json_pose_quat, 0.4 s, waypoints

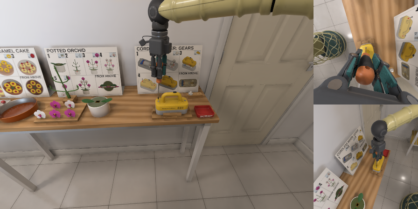R 716 95 250, 0 1 -100, 95 -31 0, 30. Camera 136 13 514, 78 12 -61, 16 -99 0
{"arm": {"position": [0.716, 0.095, 0.250], "rotation": [0.004, -0.808, -0.589, -0.003], "gripper": 0.030}}

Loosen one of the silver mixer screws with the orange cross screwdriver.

{"arm": {"position": [0.717, 0.096, 0.250], "rotation": [0.006, -0.987, -0.162, -0.001], "gripper": 0.021}}
